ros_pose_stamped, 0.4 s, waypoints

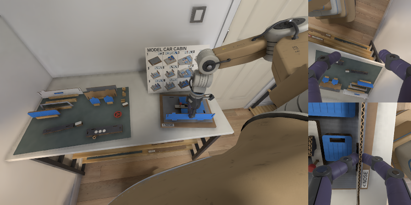R 286 -392 96, -6 2 -100, -85 52 6, 0, tips 0 -8 146, 0 8 147. L 180 297 503, 0 1 -100, 4 100 1, 60, tips 0 39 146, 0 -38 146. Base. Head -31 52. Camera 79 -40 650, 53 -32 -78, -52 -85 0
right_pose: {position: {x: 0.2861, y: -0.3924, z: 0.0958}, orientation: {x: 0.491, y: -0.870, z: -0.022, w: 0.019}}
right_gripper: {position: 0.0000}
right_thumb: {thumb_x: 0.0000, thumb_y: -0.0078, thumb_z: 0.1459}
right_index: {index_x: 0.0000, index_y: 0.0081, index_z: 0.1466}
left_pose: {position: {x: 0.1795, y: 0.2967, z: 0.5033}, orientation: {x: 0.021, y: 1.000, z: 0.004, w: 0.001}}
left_gripper: {position: 0.0597}
left_thumb: {thumb_x: 0.0000, thumb_y: 0.0386, thumb_z: 0.1458}
left_index: {index_x: 0.0000, index_y: -0.0378, index_z: 0.1464}
base: {forward: 0.0000, left: 0.0000, turn_left: 0.000}
head: {pan: -0.549, tilt: 0.900}

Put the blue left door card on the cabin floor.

right_pose: {position: {x: 0.2863, y: -0.3925, z: 0.0870}, orientation: {x: 0.492, y: -0.870, z: -0.022, w: 0.017}}
right_thumb: {thumb_x: 0.0000, thumb_y: -0.0012, thumb_z: 0.1431}
right_index: {index_x: 0.0000, index_y: -0.0018, index_z: 0.1419}
left_pose: {position: {x: 0.1795, y: 0.2966, z: 0.5033}, orientation: {x: 0.021, y: 1.000, z: 0.003, w: 0.000}}
left_gripper: {position: 0.0602}
left_thumb: {thumb_x: 0.0000, thumb_y: 0.0388, thumb_z: 0.1459}
left_index: {index_x: 0.0000, index_y: -0.0381, index_z: 0.1464}
base: {forward: -0.0001, left: -0.0001, turn_left: 0.000}
